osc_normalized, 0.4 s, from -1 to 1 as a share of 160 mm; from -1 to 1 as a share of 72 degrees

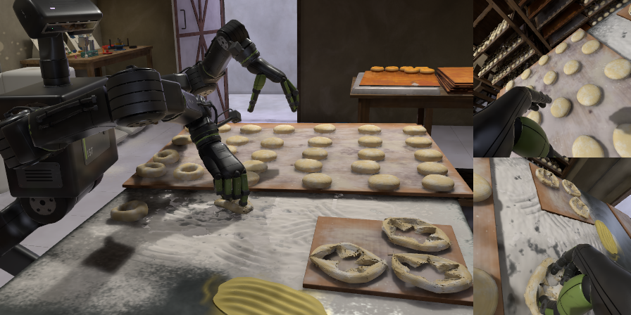R 448 -108 13, 2 1 -100, 69 -72 0, 22, tips 16 23 123, 14 77 124, 6 44 75, -10 40 66, -21 39 59. L 529 185 166, 0 0 -100, -100 0 0, 96, tips 15 12 123, 21 -106 124, 4 -106 125, -13 -107 122, -28 -104 102. Base. Camera 582 -1096 439, -12 95 -31, 99 11 -4

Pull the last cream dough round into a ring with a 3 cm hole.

[0.003, -0.003, 0.013, 0.000, 0.000, 0.000, -0.75, 0.007, -0.129, -0.036, 0.015, 0.112, -0.030, 0.000, 0.000, 0.000, 0.000, 0.000, 0.000, 0.000, 0.000, 0.000, 0.005, -0.004, -0.002, 0.000, 0.000, 0.000, -1.00, 0.000, 0.000, 0.000, 0.000, 0.000, 0.000, 0.000, 0.000, 0.000, 0.000, 0.000, 0.000, 0.000, 0.000, 0.000, 0.000, 0.000, 0.000]
